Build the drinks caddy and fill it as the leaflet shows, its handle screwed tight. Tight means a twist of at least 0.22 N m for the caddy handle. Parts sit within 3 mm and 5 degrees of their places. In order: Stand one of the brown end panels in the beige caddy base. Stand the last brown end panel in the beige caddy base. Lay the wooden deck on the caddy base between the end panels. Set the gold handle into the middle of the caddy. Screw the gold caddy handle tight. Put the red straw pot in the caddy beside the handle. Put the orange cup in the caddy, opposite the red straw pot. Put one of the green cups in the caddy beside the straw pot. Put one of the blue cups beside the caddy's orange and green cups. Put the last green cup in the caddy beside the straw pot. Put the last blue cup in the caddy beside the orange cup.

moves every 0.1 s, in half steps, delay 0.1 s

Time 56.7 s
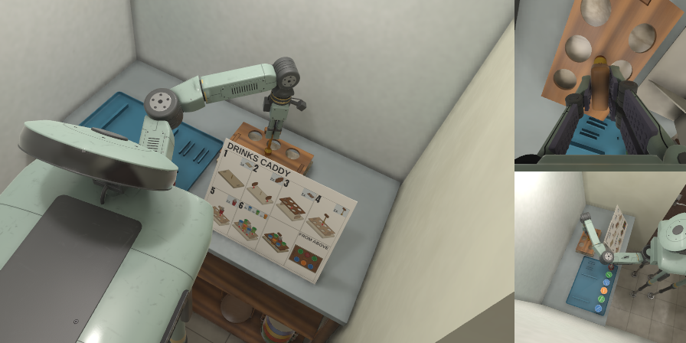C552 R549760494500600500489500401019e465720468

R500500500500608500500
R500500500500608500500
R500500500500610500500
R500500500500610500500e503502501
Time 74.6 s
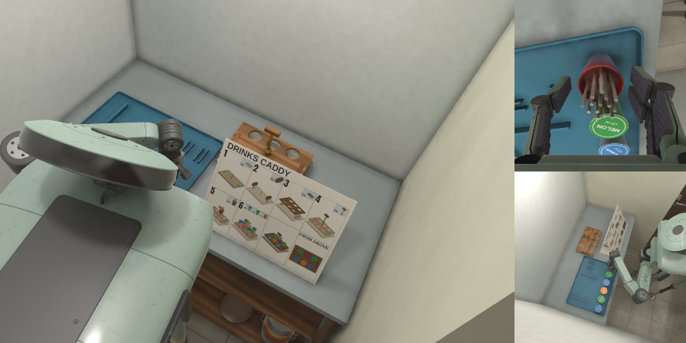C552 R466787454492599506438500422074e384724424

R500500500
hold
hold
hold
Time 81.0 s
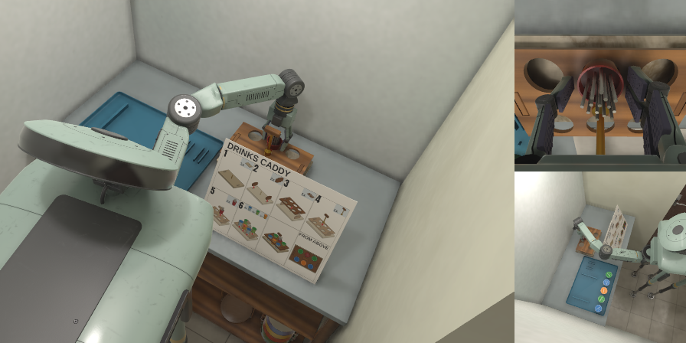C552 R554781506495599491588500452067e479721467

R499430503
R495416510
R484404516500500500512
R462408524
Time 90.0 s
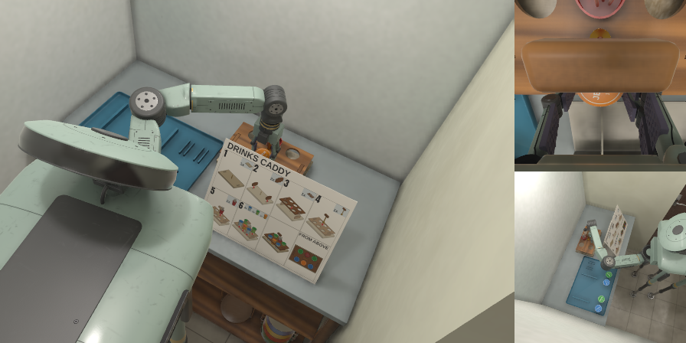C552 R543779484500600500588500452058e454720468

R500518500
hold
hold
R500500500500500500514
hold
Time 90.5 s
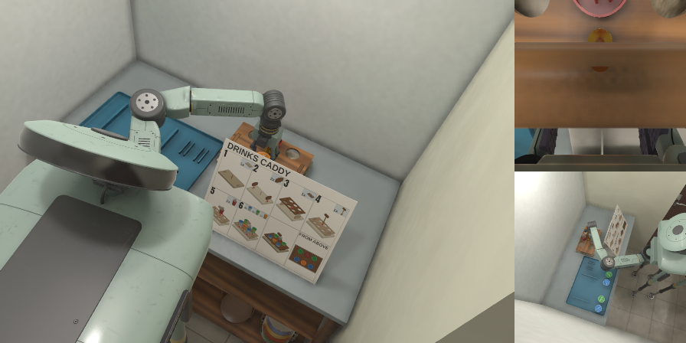C552 R543782484500600500588500452058e454722468

hold
hold
hold
hold
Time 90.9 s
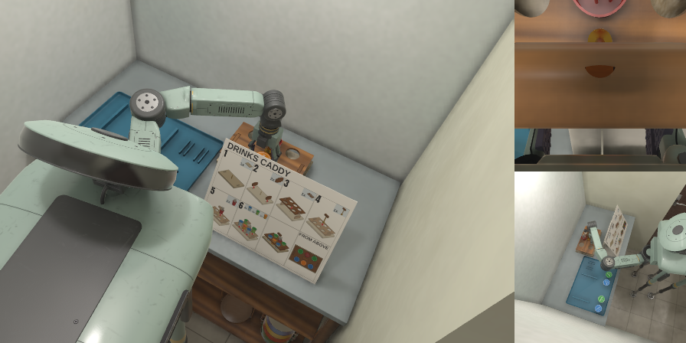C552 R543782484500600500588500452072e454722468

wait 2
R500480500
R496458501
R479446505500502500500
R456448513500508500507
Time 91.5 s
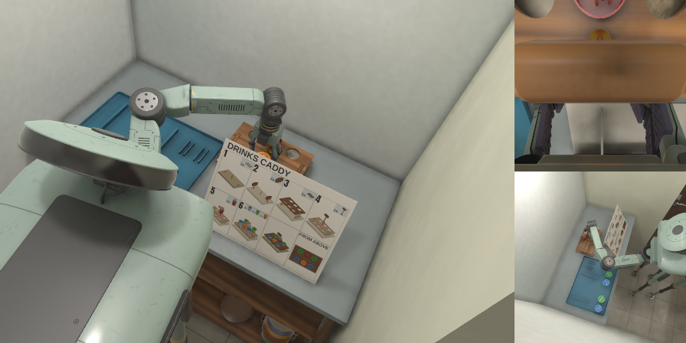C552 R543778484500600500588500452072e454720468

R429458516498516501500
R408468515498524501500
R395478509500528500500
R391486502501530502500
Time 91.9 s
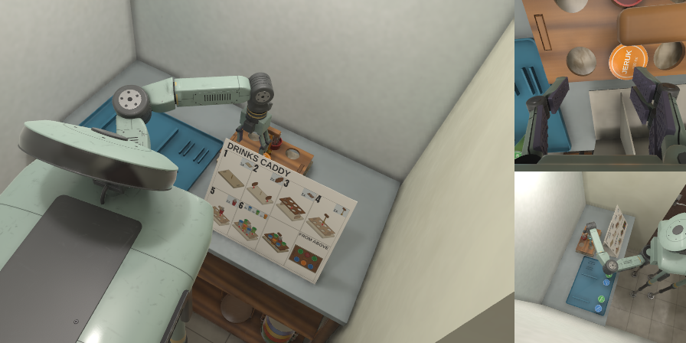C552 R526768487501600500581500441079e436717463

R392492495501530502500
R392496488498530501500e407520464
R390498483498530501500e407526458
R394502479499530503500
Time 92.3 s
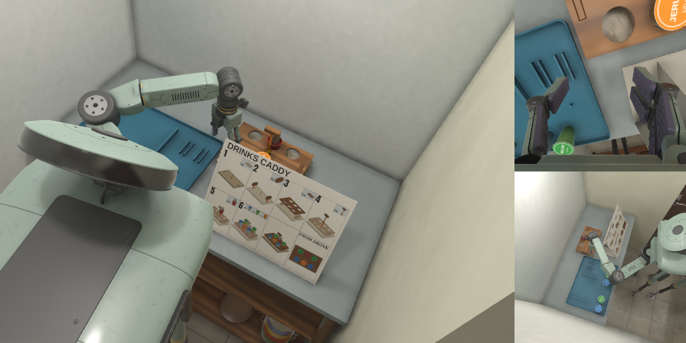C552 R506767486501600500568500427079e421719458

R393504473501530502500
R395506471500530500500e413510431
R397508466498528501500e418498420
R400512460499528503500e423506418
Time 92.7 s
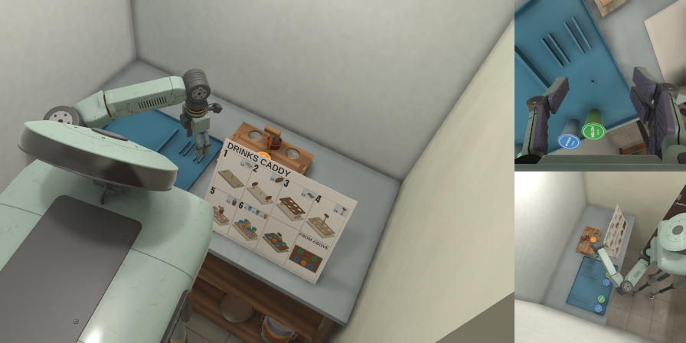C552 R481767480501600501548500412079e397723441

R400514456499530503500e428502408
R402518455498530501500e434500400
R410520453498526501500
R421522453498522501500
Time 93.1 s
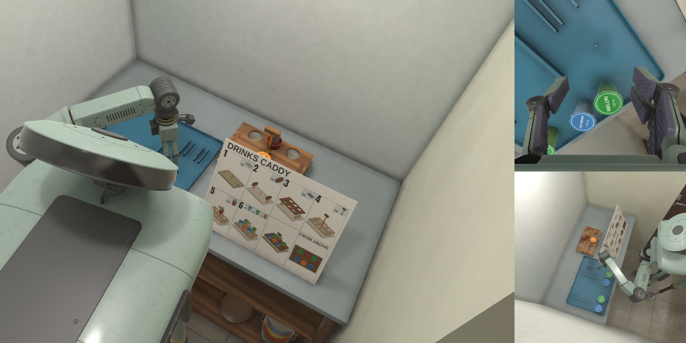C552 R463770472500600501531500405079e386723426

R441524463499514503500
R461522473
R483512487
hold
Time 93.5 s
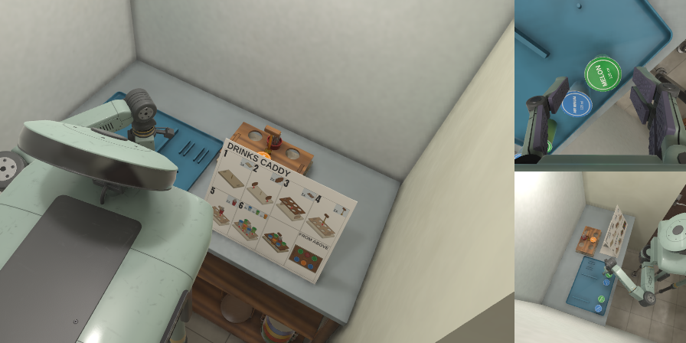C552 R449775463500600500520500402079e378730411

hold
hold
R500514500
R500530500
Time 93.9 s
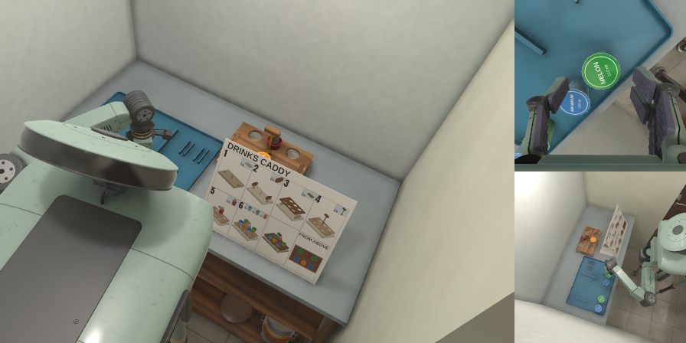C552 R449775463500600500520500402079e377730410

R500540500
R500542500
R502536499
R500526500
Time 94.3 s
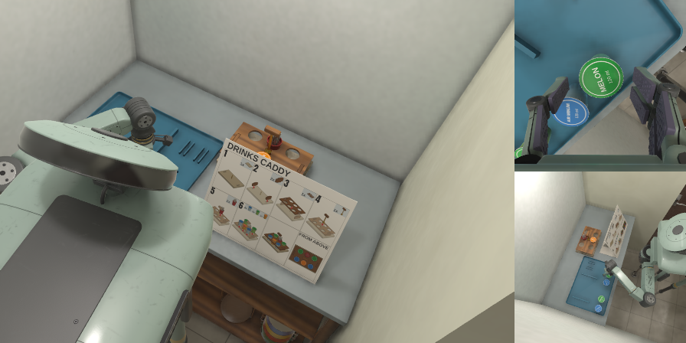C552 R449783463500600500520500402079e377734410

R500514500
hold
hold
R500500500500500500477
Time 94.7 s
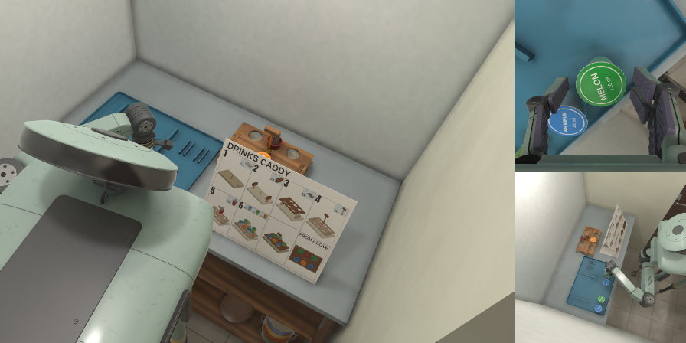C552 R449786463500600500520500402079e376735410

hold
hold
hold
hold
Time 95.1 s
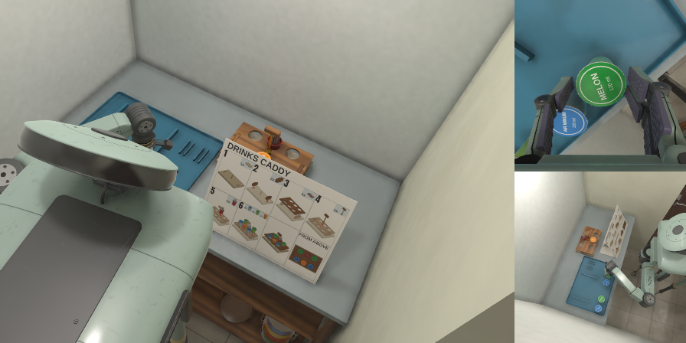C552 R449786463500600500520500402064e376735410

hold
hold
hold
R503478503
R509456508
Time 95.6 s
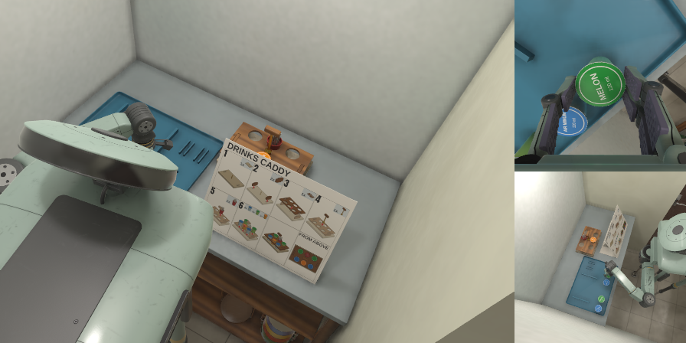C552 R449786463500600500520500402058e376735410

R527444524
R548442543
R566446558
R574452561
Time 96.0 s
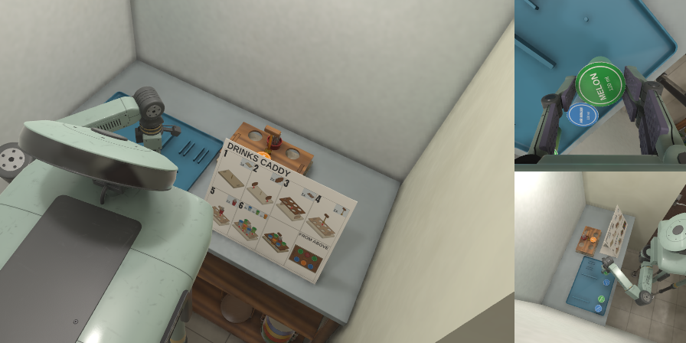C552 R458773471499600500520500402058e383726423

R583454564
R585460562
R587464561
R585468557
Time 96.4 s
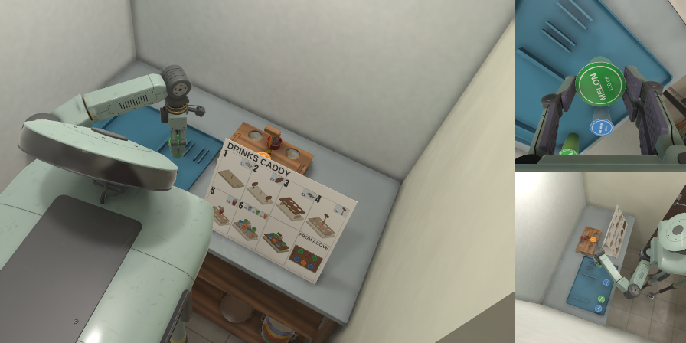C552 R474765483499600499520499402058e395720437

R592468557
R593470555
R594470552
R595472550
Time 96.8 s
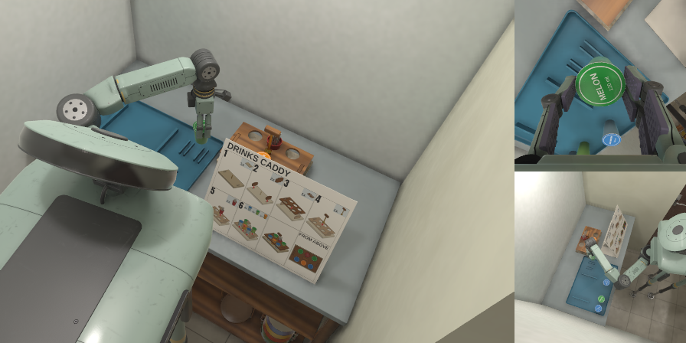C552 R493759495499600499520499402058e413715451

R597474547
R600476544
R598478540
R601480535
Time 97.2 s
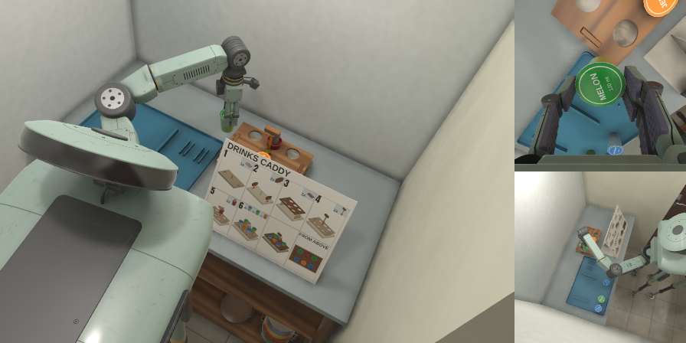C552 R514753504499600499520499402058e434712461

R603482530
R606484525
R607488516
R611492508
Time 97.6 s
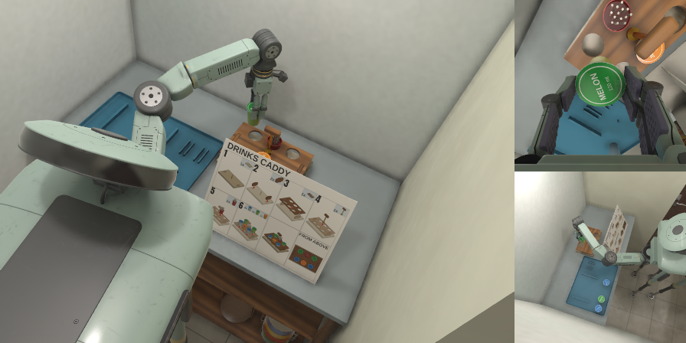C552 R536749510499600499520499402058e458711465

R610500494
R606510483
R596526467
R584542454
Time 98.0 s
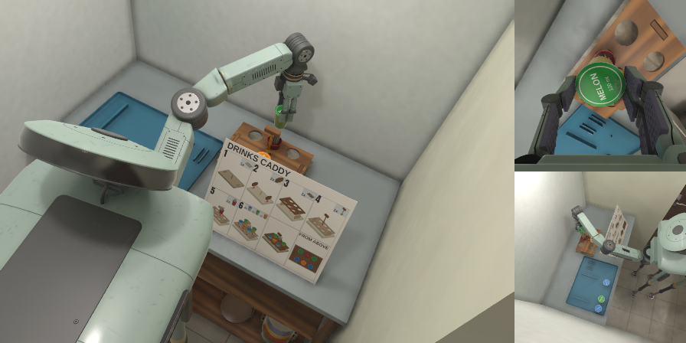C552 R559750508499600499520499402058e483712463

R561562449
R539572455
R517566471
R504548488499500498500
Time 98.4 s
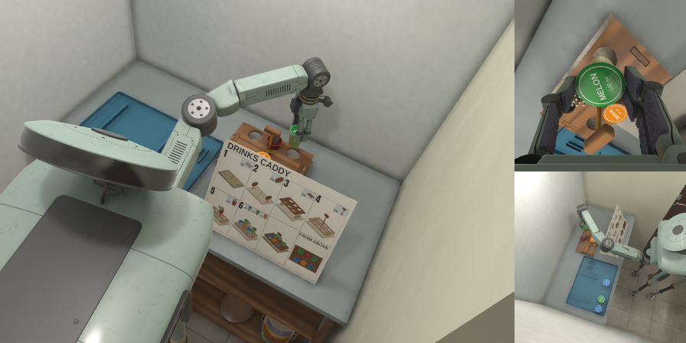C552 R571764497499600500520500402058e489718463

R499524496
R499508498
hold
hold
R500520500
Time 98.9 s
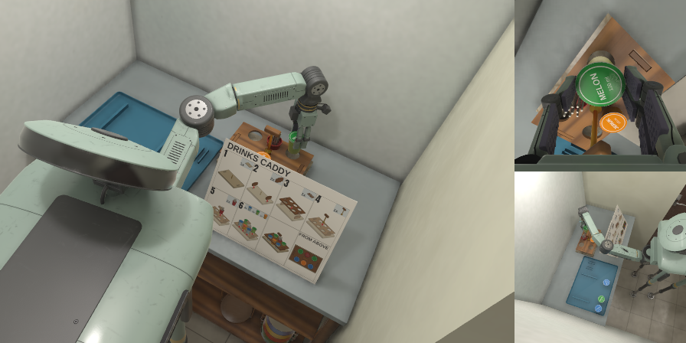C552 R571768497500600500520500402058e488720464

R502544499
R502560499
R500556500
R499546498
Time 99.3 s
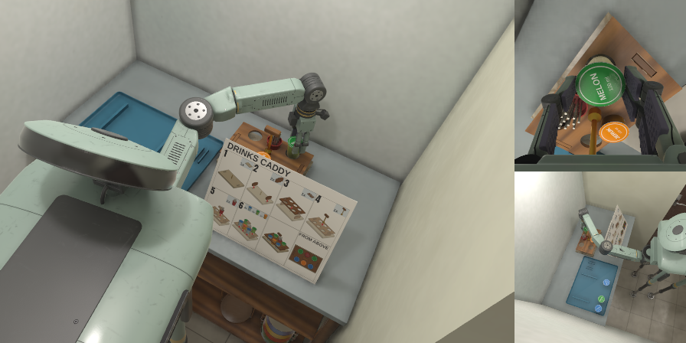C552 R571775497500600500520500402058e487723465

R500532500
R500516500
hold
hold
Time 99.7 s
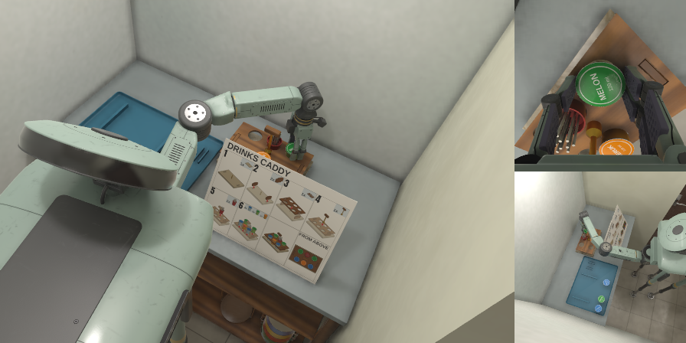C552 R571783497500600500520500402058e486727467

R500500500500500500514
hold
hold
hold
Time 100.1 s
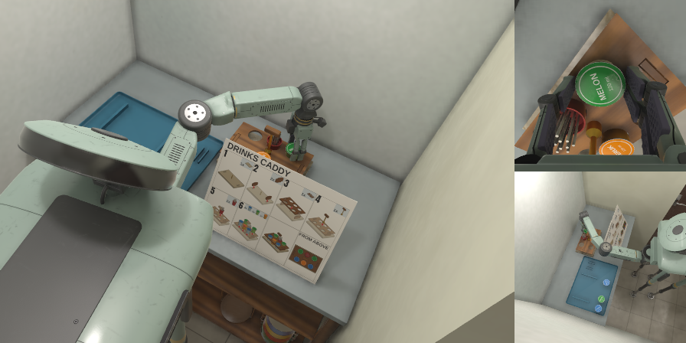C552 R571783497500600500520500402067e486727467

hold
hold
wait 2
R500478500
R500452500
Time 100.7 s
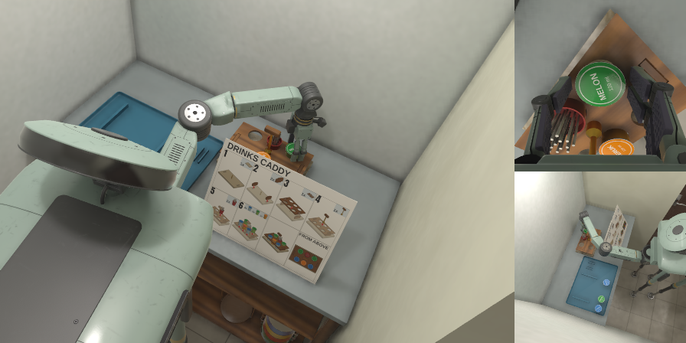C552 R571782497500600500520500402072e486727467

R495426498
R484410497500500500507
R463406496500502500500
R440412493500506500500
